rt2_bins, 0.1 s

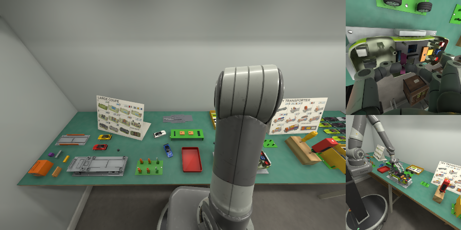R 383 -224 106, -5 -44 -90, 10 -90 43, 7, tips 0 -16 158, 30 95 176, 0 14 160, -30 95 176. Base. Camera 20 163 812, 70 5 -71, 8 -100 0

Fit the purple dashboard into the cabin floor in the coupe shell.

0 128 129 127 129 130 128 255 128 128 128 128 128 128 128 128 128 128 128 128 128 128 128
